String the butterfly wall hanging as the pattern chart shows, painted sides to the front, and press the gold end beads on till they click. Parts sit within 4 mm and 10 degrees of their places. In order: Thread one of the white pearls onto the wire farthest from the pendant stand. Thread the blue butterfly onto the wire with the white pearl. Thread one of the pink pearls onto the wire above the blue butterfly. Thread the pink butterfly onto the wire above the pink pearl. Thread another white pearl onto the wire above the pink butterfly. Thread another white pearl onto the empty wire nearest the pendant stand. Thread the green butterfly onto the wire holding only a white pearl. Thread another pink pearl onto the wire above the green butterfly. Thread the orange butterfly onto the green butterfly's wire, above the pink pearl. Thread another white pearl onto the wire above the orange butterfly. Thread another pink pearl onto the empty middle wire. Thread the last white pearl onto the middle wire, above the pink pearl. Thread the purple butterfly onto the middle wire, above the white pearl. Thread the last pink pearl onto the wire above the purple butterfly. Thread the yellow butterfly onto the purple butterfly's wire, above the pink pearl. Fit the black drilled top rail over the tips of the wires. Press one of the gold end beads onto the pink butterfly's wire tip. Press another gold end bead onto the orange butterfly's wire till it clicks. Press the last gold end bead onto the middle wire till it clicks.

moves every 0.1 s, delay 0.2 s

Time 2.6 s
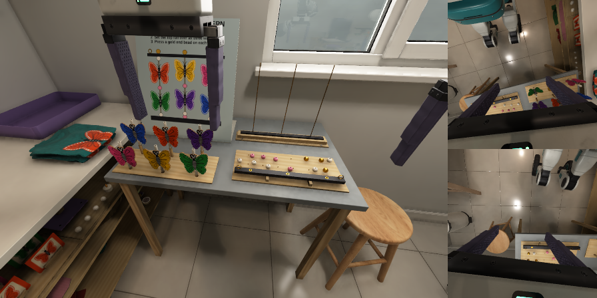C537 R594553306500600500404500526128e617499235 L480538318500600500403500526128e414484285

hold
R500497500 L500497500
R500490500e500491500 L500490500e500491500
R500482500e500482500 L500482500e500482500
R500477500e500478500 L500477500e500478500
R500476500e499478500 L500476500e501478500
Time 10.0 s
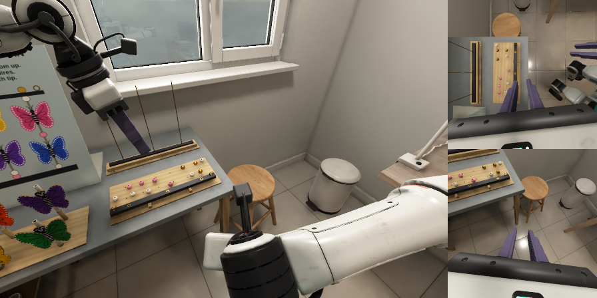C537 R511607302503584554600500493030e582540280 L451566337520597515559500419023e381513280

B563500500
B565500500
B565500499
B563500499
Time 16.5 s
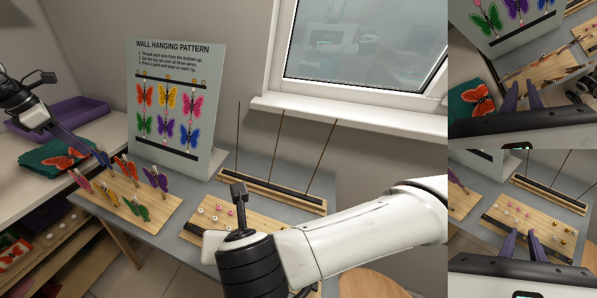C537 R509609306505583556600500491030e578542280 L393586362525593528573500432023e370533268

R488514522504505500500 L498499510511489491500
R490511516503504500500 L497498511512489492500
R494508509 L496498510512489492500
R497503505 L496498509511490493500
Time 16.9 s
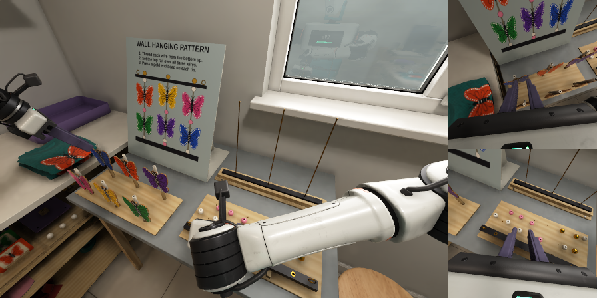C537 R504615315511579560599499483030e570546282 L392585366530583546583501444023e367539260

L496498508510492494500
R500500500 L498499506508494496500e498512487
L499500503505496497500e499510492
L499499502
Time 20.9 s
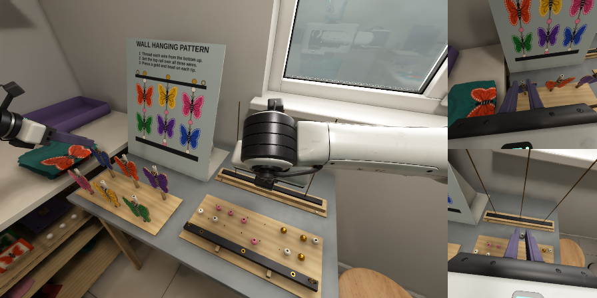C537 R534580332527579555590500457016e588526276 L390585370530571564591500458023e365546252

R532465511500508499500
R531465510500508499500e509478489
R531465509500508500500e507473487
R531465509500507500500e507479488
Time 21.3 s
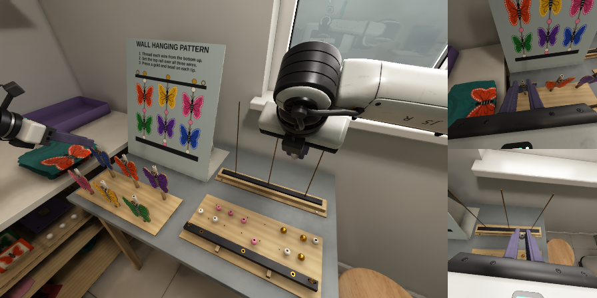C537 R548564336533579551585499447016e594518271 L390585370530571564591500458023e365546252

R529467508500507500500e505485491
R525471507501507500500e502482491
R518479505501505499500e499481491
R511486503e499488494
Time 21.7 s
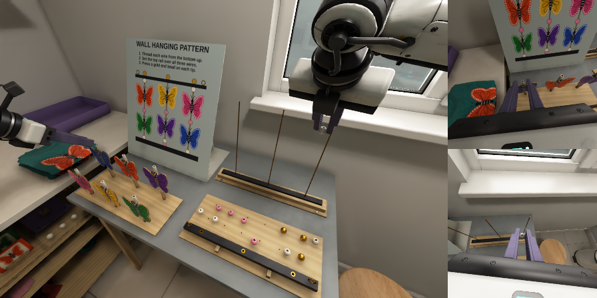C537 R560550340538579548578500438016e596509266 L390585370530571564591500458023e365546252

R505493502500501500500e500495497
hold
hold
R500500500
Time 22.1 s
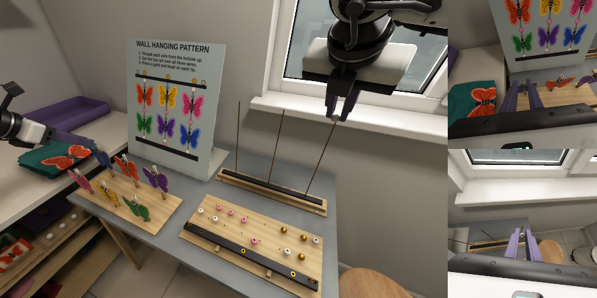C537 R563546341539579547577500436016e596506264 L390584370530571564591500458023e365546252

R501500500
R503501503
R506501507
R510501512
R512502516
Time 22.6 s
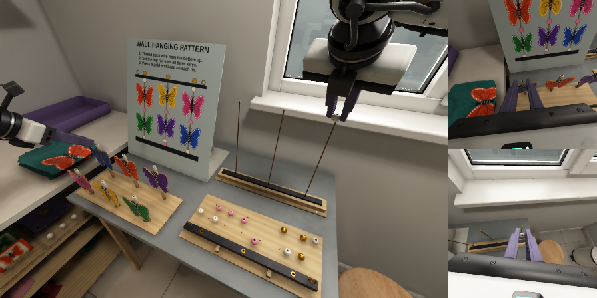C537 R565546342540579547577500436016e596506265 L390584370530571564591500458023e365546252

R510502514
R507501509
R503500504
R501500501
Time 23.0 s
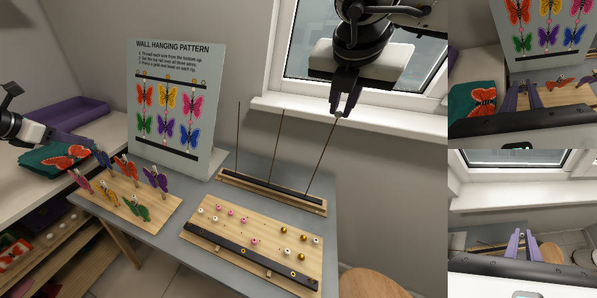C537 R569547348539579546577499436016e596507265 L390585370530571564591500458023e365546252

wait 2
R500501500
R500502500
R500503500
R500504500
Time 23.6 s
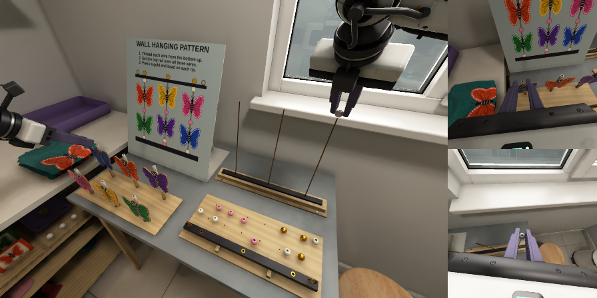C537 R570547348539579547577500436016e596508265 L390585370530571564591500458023e365546252

R500504500
R500504500
R500504500
R500503500
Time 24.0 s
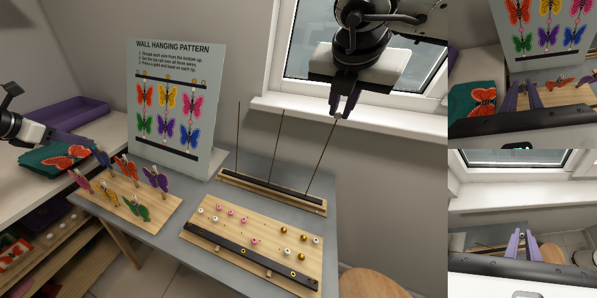C537 R570549348539579547577500436016e596509266 L390585370530571564591500458023e365546252

R500502500
hold
hold
hold
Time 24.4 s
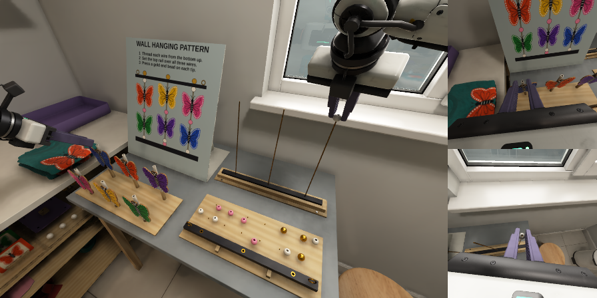C537 R569550348539579547577500436016e596509266 L390585370530571564591500458023e365546252

R500507500 L501503503
R500516500 L502507506
R500528500 L504511509
R500537500 L505513510
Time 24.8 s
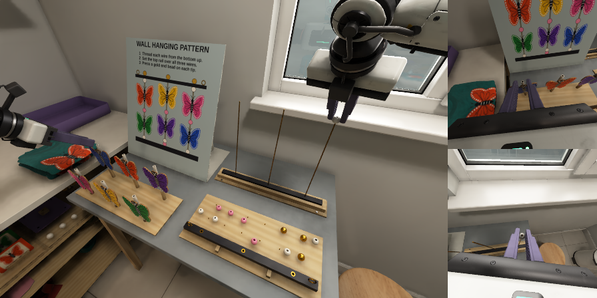C537 R569553348540579547577499436016e597511266 L391586371530571564590500457023e365545253

R500543500 L505512510
R500545501 L503509508
R500546500 L502506505
R500546500 L502504503500500500477
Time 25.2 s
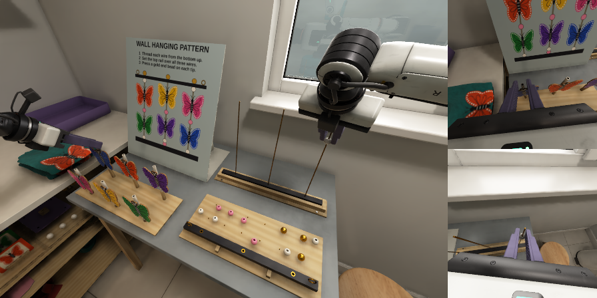C537 R570571349540579547577500436016e599519268 L393591376530571564591500457023e366542257

R500546500
R500546500e501519503 L500500501
R500546500e498518504
R499545500
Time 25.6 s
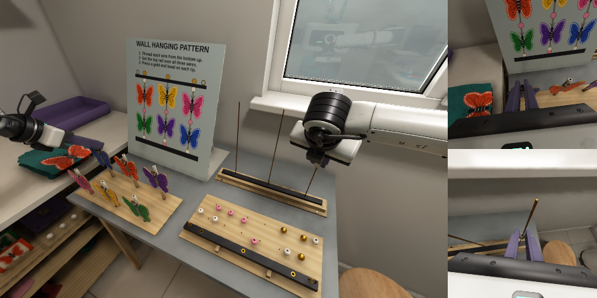C537 R570592349540579547577499436016e600528270 L393592376530571564591500457008e366542258

R500545500
R500543500
R500536500
R500527499
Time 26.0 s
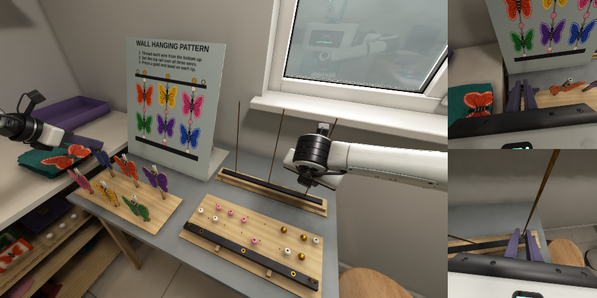C537 R570612349540579547577499436016e599538271 L393592376530571564590500457008e366542258

R499517499
R500508500500500500512
R500503500
hold
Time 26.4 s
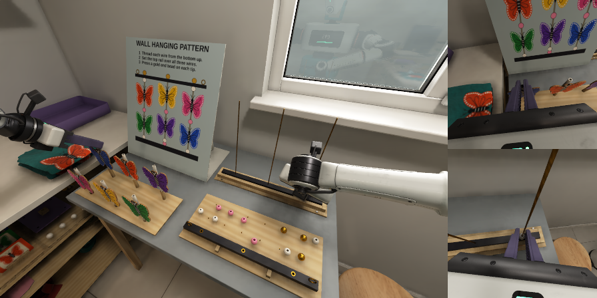C537 R570621348540579547577499436016e598543272 L393592376530571564591500457008e366542258

hold
hold
hold
R498497498 L500496500
R496494495 L500491500
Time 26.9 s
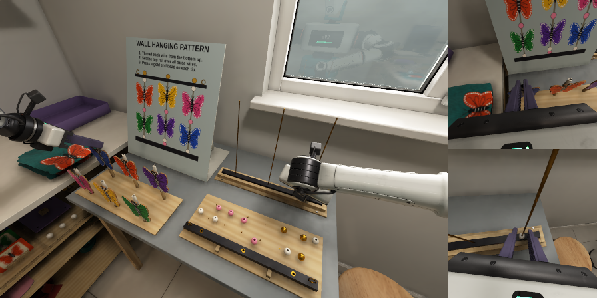C537 R569621348540579547577499436028e598543272 L393592376530571564591500457008e366542258

R494489490 L500485500
R493486485 L500479500
R498487479 L500474500
R505491473e516491490 L501472500
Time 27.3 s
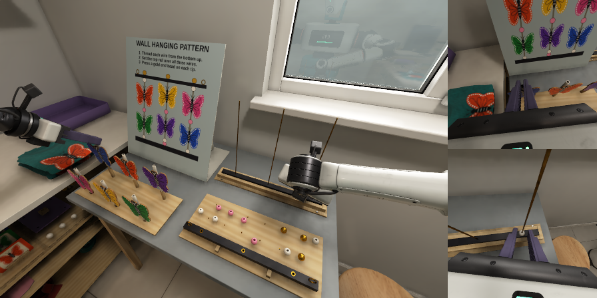C537 R567616344539579547577500436028e599541271 L393585376530571564591500457008e366541258

R515498468e523493484 L504471499
R523503466e528497478 L508471498
R528507466500499500500e530500474 L518471496
R530509466e530501471 L528471494
